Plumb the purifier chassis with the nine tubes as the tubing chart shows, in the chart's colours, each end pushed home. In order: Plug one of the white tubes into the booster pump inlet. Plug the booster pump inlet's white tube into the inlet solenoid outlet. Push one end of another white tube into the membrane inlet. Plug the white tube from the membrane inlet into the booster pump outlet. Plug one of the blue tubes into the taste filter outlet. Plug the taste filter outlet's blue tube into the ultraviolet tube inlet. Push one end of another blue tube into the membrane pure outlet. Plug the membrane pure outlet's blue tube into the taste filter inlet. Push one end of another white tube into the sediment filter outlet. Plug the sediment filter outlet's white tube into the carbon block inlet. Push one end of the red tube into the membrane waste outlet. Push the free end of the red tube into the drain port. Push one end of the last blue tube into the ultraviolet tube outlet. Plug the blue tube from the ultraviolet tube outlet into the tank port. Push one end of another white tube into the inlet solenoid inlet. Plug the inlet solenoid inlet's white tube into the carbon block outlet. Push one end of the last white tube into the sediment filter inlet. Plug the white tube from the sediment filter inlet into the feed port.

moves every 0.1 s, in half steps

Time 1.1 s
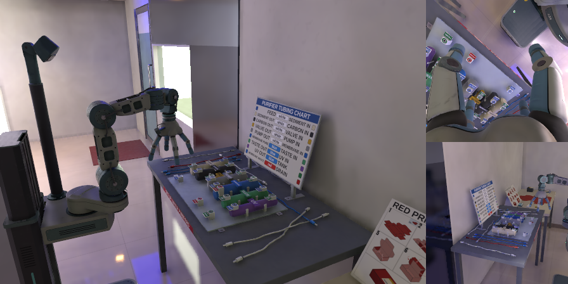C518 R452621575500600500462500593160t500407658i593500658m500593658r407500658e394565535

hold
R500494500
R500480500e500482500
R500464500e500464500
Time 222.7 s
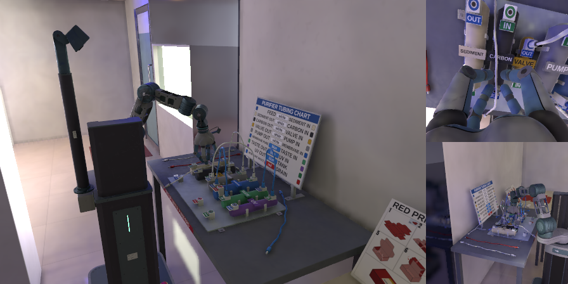C518 R490651634510599506483507402028t500477658i523500658m500524658r477500657e417563647

R499520504500500496500
R499530504
R497532501
R499530497
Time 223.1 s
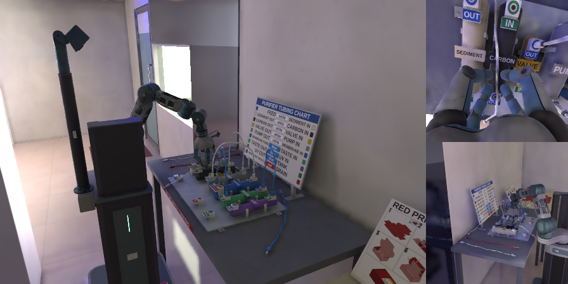C518 R489658634512599506483508402028t500477658i523500658m500524658r477500657e417564647

R500522500
R500512500
hold
R500500500
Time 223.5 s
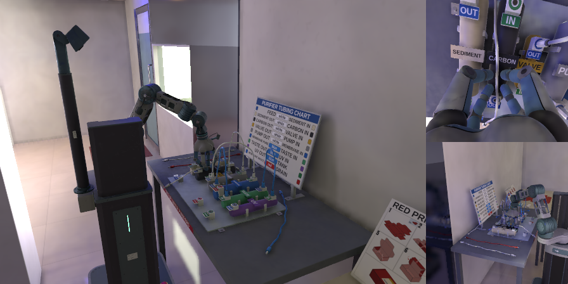C518 R489660634512599506483508402028t500477658i523500658m500524658r477500657e418564647

hold
hold
R500504500
R500510500501500498500
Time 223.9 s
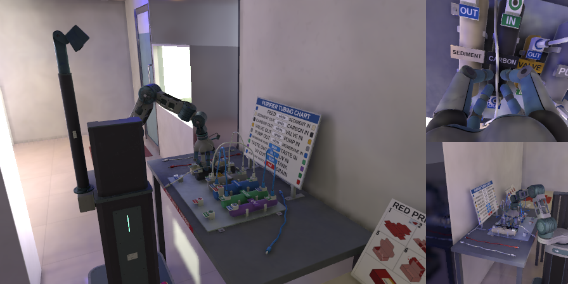C518 R489661634512599506483508402028t500477658i523500658m500524658r477500657e418565647

R500512500
R500512500
R500500500
hold
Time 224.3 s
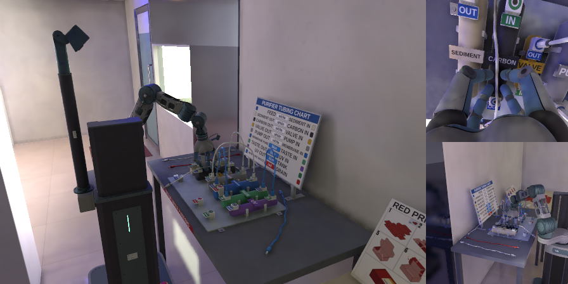C518 R490661634513599506483508402028t500477658i523500658m500524658r476500657e419565647

hold
hold
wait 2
Rt500512500i488500500m500488500r512500500
hold
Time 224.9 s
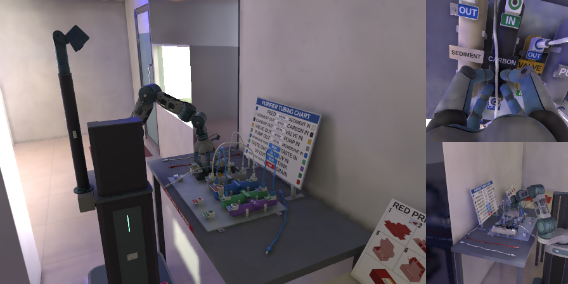C518 R490661634513599506483508402026t500478658i522500658m500523658r478500658e419565646

Rt500504499i496500499m500495498r504500499
R499504502t500507496i490500495m500486494r511500495
Rt500515492i478500488m500476487r521500489
Rt500522488i469500481m500467480r529500482
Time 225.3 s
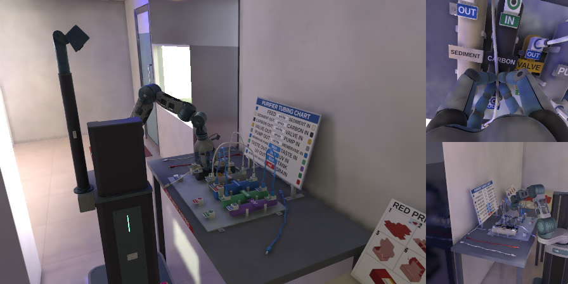C518 R490661634513599506483508402010t500486657i515500657m500515657r487500656e418565646

R499500502i469500481m500469481r528500483
Rr527500482
hold
hold
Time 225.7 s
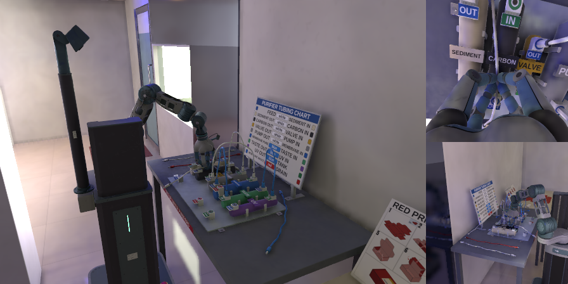C518 R489661634513599506483508402007t500488657i514500657m500513657r488500656e418565646

Ri470500480
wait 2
Rt500516490i473500483m500474484r523500485
R500498500t500505496i488500492m500489493r509500494
Rt500491499i506500498m500506499r492500500
R500498500499500502500t500486501i512500500m500513501r486500502
R502498501497500507500t500484502i514500501m500514501r484500502
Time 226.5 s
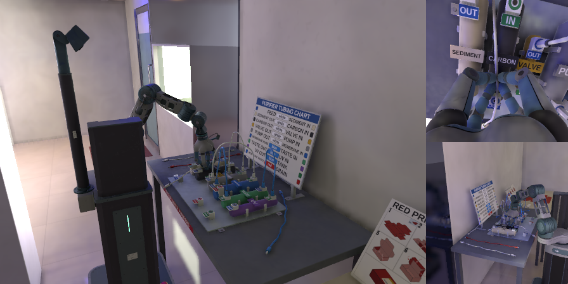C518 R489660634512599506483508402017t500482656i518500656m500518656r483500656e418565647

R506498502496500511500i512500502m500512501r486500502
R506500502495500513500t500497501i504500501m500504501r495500501
R503502503495500513500t500501500r499500500
R499502502494500510500m500498500r502500500
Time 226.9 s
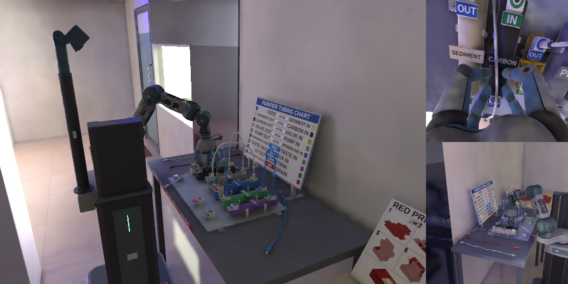C518 R490660635503600502482503402037t500472658i528500658m500528658r472500658e423566647

R500500500494500509500i499500500
hold
hold
hold
hold
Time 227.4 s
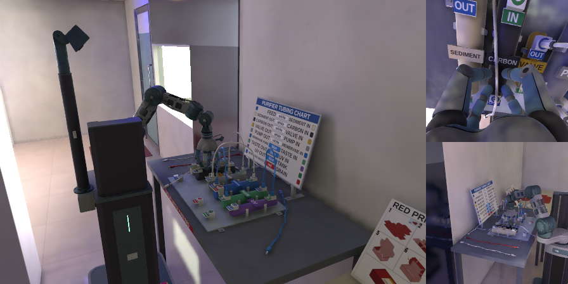C518 R490660635500600500482500402035t500473658i527500658m500527658r473500658e425567648

R500502500
R500508500
R500512500
R500500500
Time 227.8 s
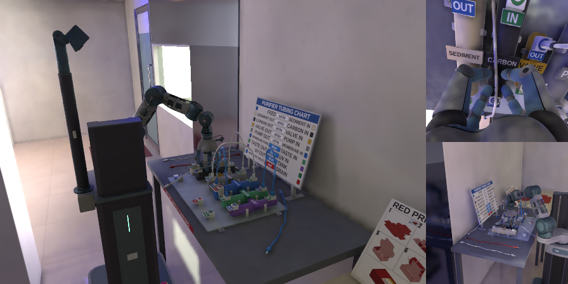C518 R490661634500600500482500402035t500473658i526500657m500527658r473500658e425567648

hold
hold
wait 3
R499502502491500496500
R499502504480500490500
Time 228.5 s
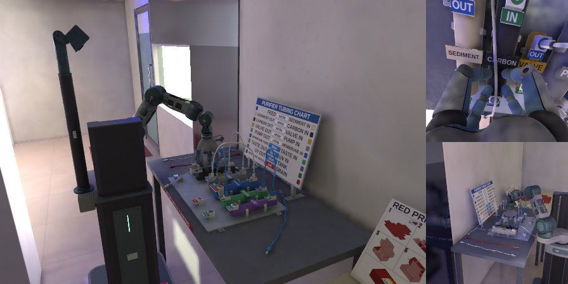C518 R490661634501600497482498402035t500473658i526500657m500527658r473500658e425567649

R495502507478500489500
R496504505481500493500
R500502500489500496500
hold
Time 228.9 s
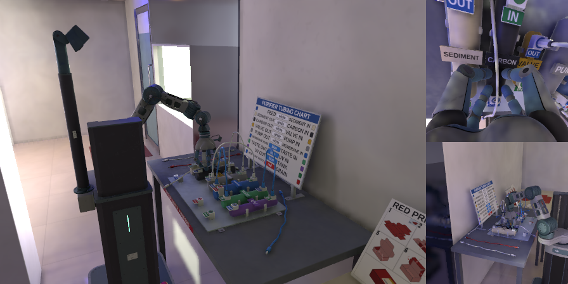C518 R490661635507599485482487403035t500473658i527500658m500526658r473500657e421567654

R500502500498500499500
hold
hold
R503502499t500512500i488500500m500488500r512500500
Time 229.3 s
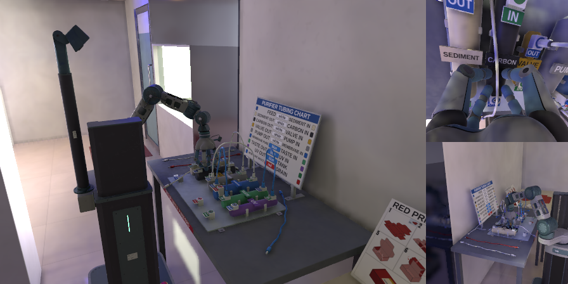C518 R490662635507599484482486403035t500473658i527500658m500527658r473500657e421567654

hold
R503504497t500513500i487500500m500488500r513500500
Ri493500499r507500499
Ri494500499m500495499r508500499
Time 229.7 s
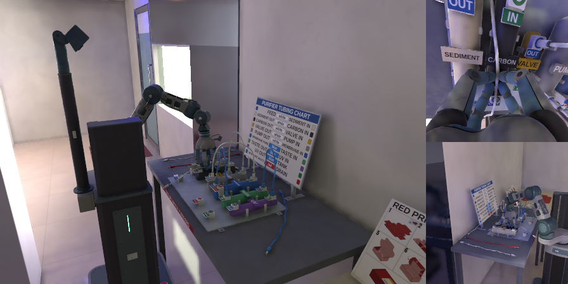C518 R490661635507599484482486403012t500485659i517500659m500515658r480500659e421567654

Rt500506497i491500496m500493497r510500496
Rt500513492i480500489m500482490r521500489
Rt500519488i471500482m500473483r529500482
Rt500517490i474500484m500476485r527500484
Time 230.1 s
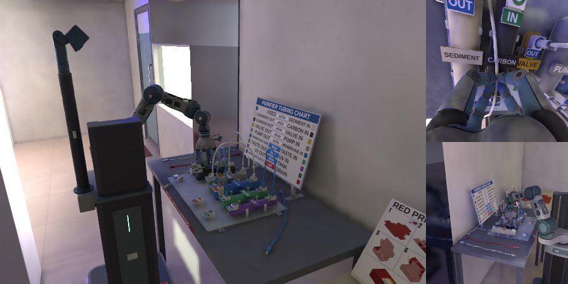C518 R490661635507599484482486403005t500487657i514500657m500512657r485500657e421567654

Rt500519489i472500482m500474483r528500483
Rt500519489i470500481m500474482r529500482
Rm500473482
hold
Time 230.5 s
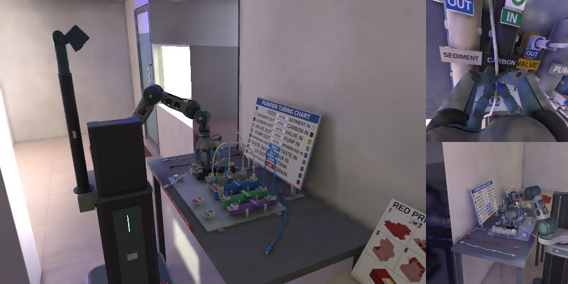C518 R490661635507599484482486403004t500488657i514500657m500511656r485500657e421567654

hold
R501508498498500499500
hold
hold
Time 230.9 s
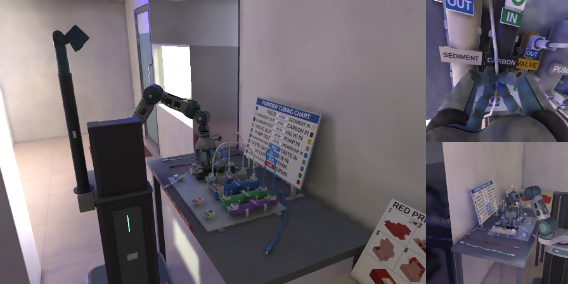C518 R490661635508598484482485403004t500488657i514500657m500511656r485500657e421567655

R501506498
R501504498
R501502498
R501496498
R501490498
